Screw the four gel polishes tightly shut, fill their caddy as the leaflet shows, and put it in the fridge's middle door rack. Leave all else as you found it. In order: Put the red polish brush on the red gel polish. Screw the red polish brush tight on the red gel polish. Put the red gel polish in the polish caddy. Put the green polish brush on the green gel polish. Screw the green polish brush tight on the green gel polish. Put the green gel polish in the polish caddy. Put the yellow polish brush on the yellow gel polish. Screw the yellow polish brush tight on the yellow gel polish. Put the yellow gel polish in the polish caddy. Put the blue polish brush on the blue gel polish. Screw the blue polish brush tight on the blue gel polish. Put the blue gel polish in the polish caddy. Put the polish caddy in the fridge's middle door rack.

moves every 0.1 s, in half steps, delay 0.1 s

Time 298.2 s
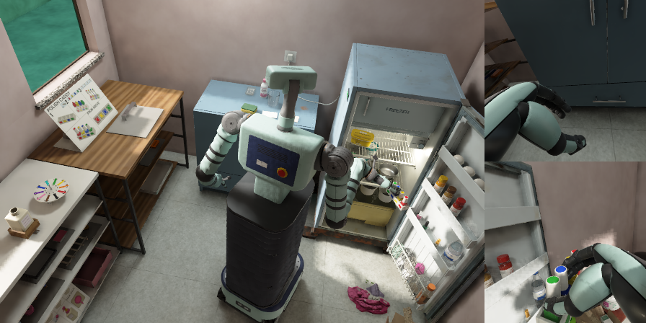C542 R685798538583555511525482405039t513513605i520565605m505564605e608808497 L481894631545588512534496406037t513486604i517436605m504436605e460799557

B507494488
B507495489
B507495489
B506494489
B505495490
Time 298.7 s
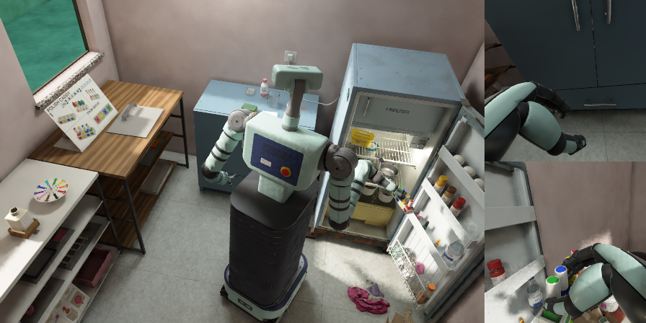C542 R690798533583555507521482404039t513513605i520565605m505564605e611808495 L491894635546588510530496405037t513486604i517436605m504436605e466799563

B505495491
B505495491
B505496492
B505497492
B504497493
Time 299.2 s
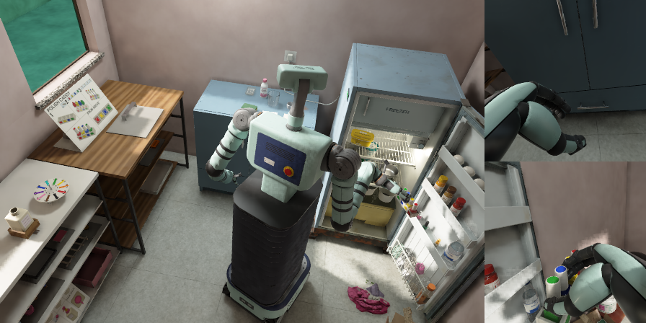C542 R693798528583555504517482403039t513513605i520565605m505564605e614808494 L498894638546588509526496404037t513486604i517436605m504436605e471799566

B503497494
B503497495
B503497495
B503498496
B502499497
